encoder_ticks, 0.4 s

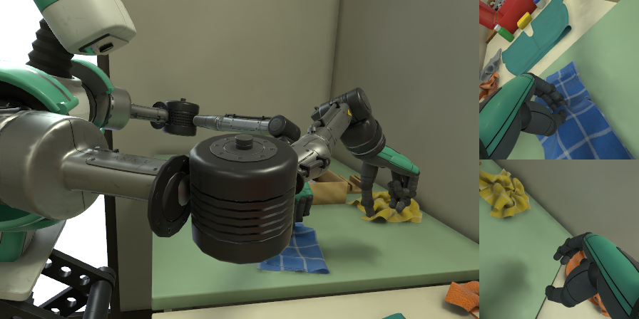R joints 103 36 -80 90 57 -68 48, 677 -96 117, 9 1 -100, 98 15 9, 45, tips 15 17 124, 24 77 125, 7 77 125, -10 40 66, -21 39 60. L joints 90 35 -77 92 104 -66 -46, 519 10 27, 0 -1 -100, 12 99 -1, 0, tips 16 -45 121, 23 -59 125, 6 -57 124, -10 -43 56, -22 -42 51. Torso joints 140. Base. Camera 261 -689 377, 22 94 -26, 98 -21 4
3216,2463,1136,3069,2700,1276,2592,45,15,17,124,24,77,125,7,77,125,-10,40,66,-21,39,60,3078,2450,1166,3095,3234,1293,1520,0,16,-45,121,23,-59,125,6,-57,124,-10,-43,56,-22,-42,51,140,0,0,2048

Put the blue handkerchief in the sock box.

3215,2463,1136,3069,2699,1276,2593,45,15,17,124,24,76,125,7,77,125,-10,40,66,-21,39,60,3104,2446,1184,3097,3246,1259,1543,0,17,-53,118,22,-53,123,6,-51,122,-11,-43,56,-21,-42,51,140,0,0,2048
